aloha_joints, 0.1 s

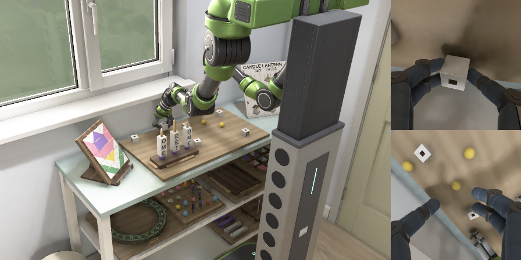R joints -5 18 96 -22 -80 -148, 622 -211 201, 0 0 -100, -88 48 0, 43, tips 0 -30 145, 12 29 146, -12 29 147. L joints -20 31 49 -34 -70 -61, 695 41 53, 34 -25 -91, 18 96 -20, 26, tips 0 21 144, 12 -22 146, -12 -22 146. Torso joints 686. Base. Camera -824 1084 1075, 67 -55 -49, -62 -78 3
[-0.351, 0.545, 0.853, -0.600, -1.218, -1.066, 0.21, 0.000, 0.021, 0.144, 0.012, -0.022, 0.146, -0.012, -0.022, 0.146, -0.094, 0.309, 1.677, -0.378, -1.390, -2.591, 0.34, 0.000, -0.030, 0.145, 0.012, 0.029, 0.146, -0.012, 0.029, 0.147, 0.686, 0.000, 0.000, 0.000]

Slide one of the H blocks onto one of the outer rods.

[-0.346, 0.453, 1.128, -0.562, -1.326, -1.286, 0.09, 0.000, 0.001, 0.136, 0.012, -0.005, 0.140, -0.012, -0.004, 0.140, -0.094, 0.308, 1.679, -0.378, -1.391, -2.591, 0.34, 0.000, -0.030, 0.145, 0.012, 0.029, 0.146, -0.012, 0.029, 0.147, 0.686, 0.000, 0.000, 0.000]
